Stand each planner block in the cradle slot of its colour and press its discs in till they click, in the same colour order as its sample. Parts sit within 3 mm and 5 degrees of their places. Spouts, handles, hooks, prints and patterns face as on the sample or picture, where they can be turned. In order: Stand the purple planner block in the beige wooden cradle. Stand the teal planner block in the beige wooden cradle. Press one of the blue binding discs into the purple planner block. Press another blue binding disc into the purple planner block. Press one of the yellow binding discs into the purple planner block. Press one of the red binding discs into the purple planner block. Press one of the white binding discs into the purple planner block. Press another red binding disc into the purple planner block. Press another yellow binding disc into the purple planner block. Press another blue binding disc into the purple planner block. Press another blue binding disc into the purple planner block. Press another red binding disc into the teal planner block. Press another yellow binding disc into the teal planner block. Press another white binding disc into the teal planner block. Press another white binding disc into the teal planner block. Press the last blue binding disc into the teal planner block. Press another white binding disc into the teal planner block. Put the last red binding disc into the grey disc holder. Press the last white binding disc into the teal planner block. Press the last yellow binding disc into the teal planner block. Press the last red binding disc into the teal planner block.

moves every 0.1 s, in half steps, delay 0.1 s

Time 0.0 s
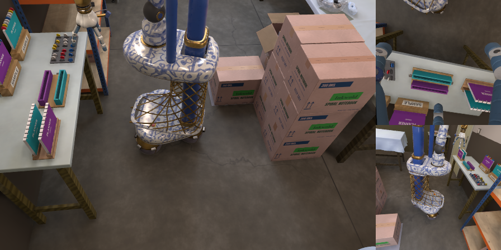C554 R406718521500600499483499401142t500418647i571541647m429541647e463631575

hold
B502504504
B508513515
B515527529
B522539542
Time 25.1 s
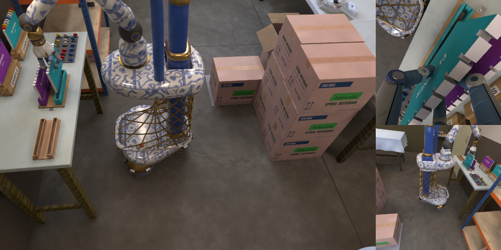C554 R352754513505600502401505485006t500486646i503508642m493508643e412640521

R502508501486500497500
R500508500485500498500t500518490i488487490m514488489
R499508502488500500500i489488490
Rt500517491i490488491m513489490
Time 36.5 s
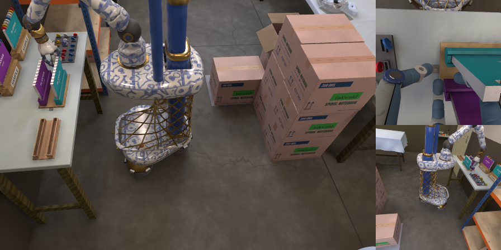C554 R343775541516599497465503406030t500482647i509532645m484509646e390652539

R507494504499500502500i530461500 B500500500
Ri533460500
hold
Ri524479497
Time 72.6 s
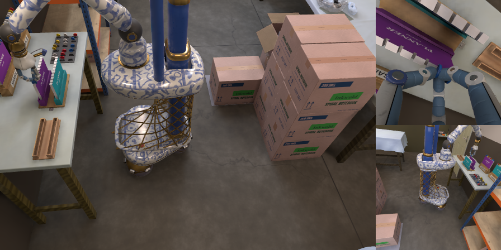C554 R336754492499600500512500401000t500489643i505504642m495504642e397648525

Rt500522485i473483475m527483475
R501520503t500523485i472483474m528483474
Rt500523484i472483473m529482473
hold
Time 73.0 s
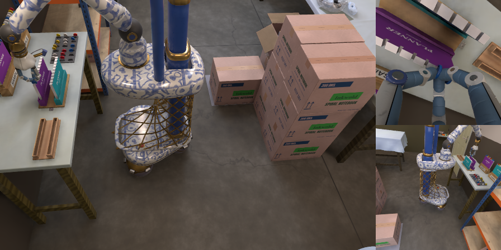C554 R336754492499600499512500401000t500490642i505504642m495504642e397648525

hold
R501512503
R501506503t500517489i478486481m523486481
R502504501t500506497i492495495m509495495
R502502501t500499500i500499500m499500500
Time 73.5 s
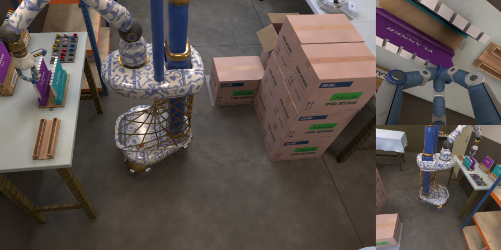C554 R336754492499600500512500401000t500490642i505504642m495504642e397648525

R502492501i501500500
R501482503i499500499
R500472504
R500470504
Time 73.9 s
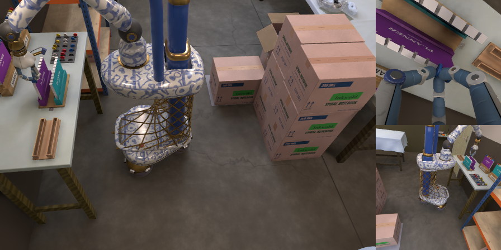C554 R336751492500600500512500401004t500488643i507506643m493505643e398647525

R501482503i501500500m500501500
Rt500498502i505502502m496503502
R500500500t500496503i507503503m494503503
Rt500495504i504501504m496501503
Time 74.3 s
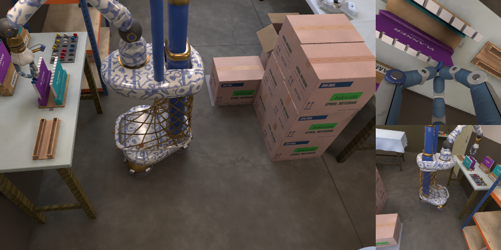C554 R336748492500600500512500401007t500488643i509506643m491506644e400646526

Rt500500502i501500502m500499502
Rt500502501i498499501
Rt500504500i496498500m503498500
Rt500504500i497498500m504498500
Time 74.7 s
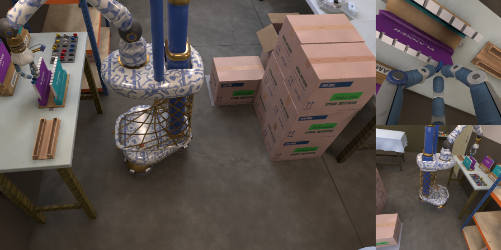C554 R336748493500600500512500401010t500487646i511507646m489506646e400646526

Rt500504500i496497500m504498500
Rt500504500i496497500m504498500
Rt500504500i496498500m504497500
Rt500504500i496498500m504498500
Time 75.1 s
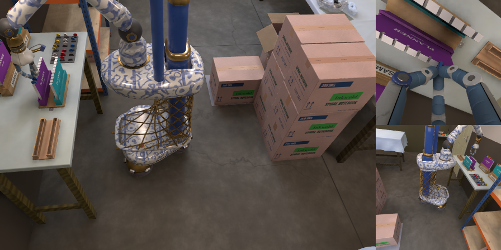C554 R336748493500600500512500401001t500491646i507504647m493504647e400646526

R500506500t500502500i498499499m502499499
R500510500t500504498i494496497m506496497
R500512500t500505497i493496496m507496496
R500512500t500505498
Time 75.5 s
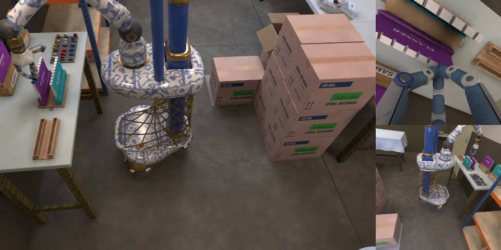C554 R336749492500600500512500401000t500492647i507504647m493504647e399646526

R502514501t500504498
R501520503
R501524503
R501528503
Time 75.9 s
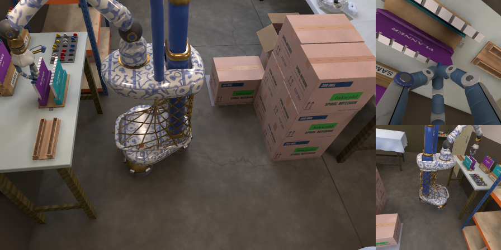C554 R336750492499600499512500401000t500492647i507503647m493503647e399646525

hold
R500528504t500507497i490496496m510496496
R500524504m510495495
hold
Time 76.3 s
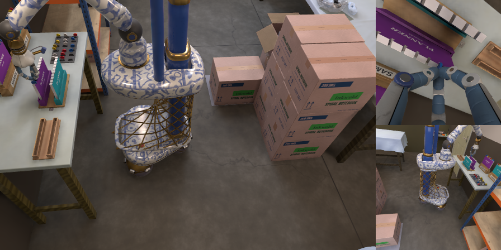C554 R336751492499600499512500401000t500494646i506506647m492505648e399647525

Ri492493495
R501524503
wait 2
R502512504t500502499i496496498m505497498
R502502504t500499500i499500500m501500500
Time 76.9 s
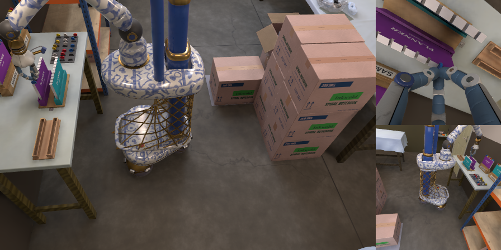C554 R336751492498600499512500401000t500494646i505506647m493505648e399647525

R501500503i501500500m499500500
R501496503t500498500i502501499m499501499
R501482503t500497500i502501499m498501499
R499468509t500497500i503501500m497501500
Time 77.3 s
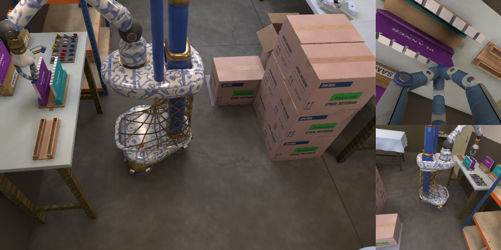C554 R336750493499600500512500401002t500493646i506507647m491506648e399647526

R496474539500502500500t500491501i508503500m493504500
R491492576500504500500i508503500
R488510601501506498500t500493501i506502500m495502499
R486516609501506498500t500497500i503500500m498501499
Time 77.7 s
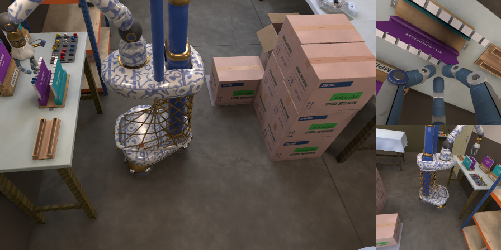C554 R335746500499600500511500401015t500485646i513509647m486508647e401644529

R486520612500506500500e495500532
R486520612500506500500
R487522610500506500500
R487524610500506500500
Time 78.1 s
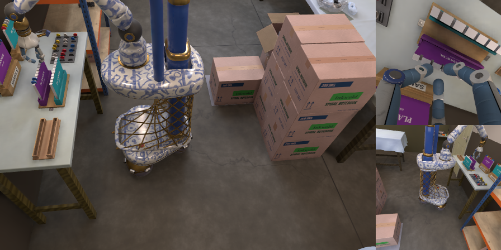C554 R332750523500600500507500400020t500482646i515509647m484509646e401644537

R486526612502506501500
R487526608502506501500
R487530608500506500500
R487532608500506500500
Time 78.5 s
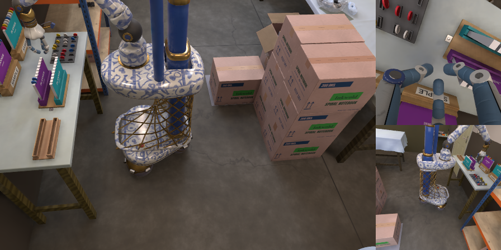C554 R330755547500600500502500400020t500482646i515509647m484509646e397646545

R487534608502506501500
R488536606502506501500
R488538606502506501500
R487538608500506500500
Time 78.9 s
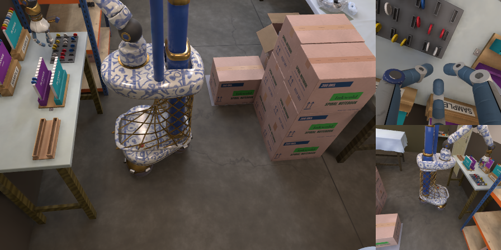C554 R327762569500600500498500400020t500482646i515509647m484509646e392652555

R486538605500506500500
R486538605502508501500
R488536597502506501500
R491534585502506501500
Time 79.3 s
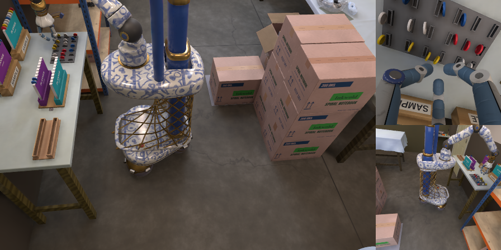C554 R324770591500600499493500400020t500482646i515509647m484509646e387662567

R493534556
R496534528
R498522508
hold
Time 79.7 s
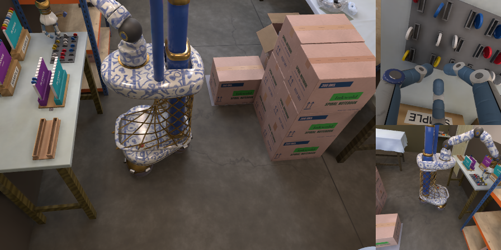C554 R323777604500600500490500400020t500482646i515509647m484509646e384670574

hold
hold
hold
hold
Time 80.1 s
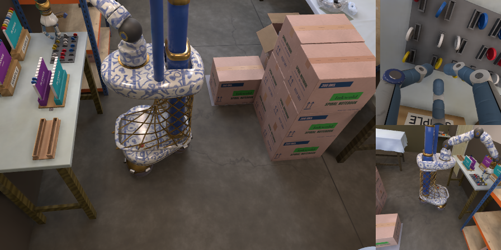C554 R323779604500600500490500400020t500482646i515509647m484509646e383670574

R501512498500502500500
R499526497
R499534497500502500500
R500530500
R502518501
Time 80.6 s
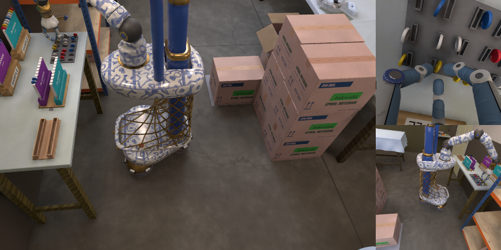C554 R322783604500600500489500401020t500482646i515509647m484509646e382673575

R500506500
hold
Rt500503500i497498500m502499500
Rt500505500i495497500m504498500
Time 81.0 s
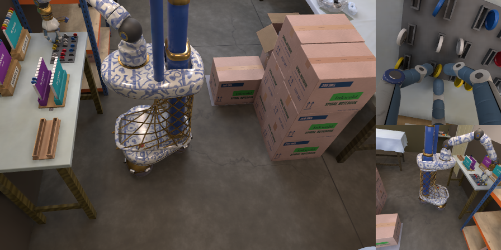C554 R322785604500600500489500401020t500482646i515509647m484509646e381674575

hold
Rt500505500i495497500m504497500
Rt500505500i495497500m504497500
Rt500505500i495497500m504497500
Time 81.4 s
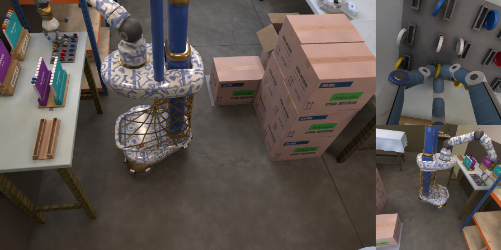C554 R323785604500600500489500401009t500488647i510506647m488507647e381674575

Rt500501499i498499498m501499499
Rt500512492i484490488m516490489
Rt500524483i471483474m529483475
Rt500531477i466479465m535479465
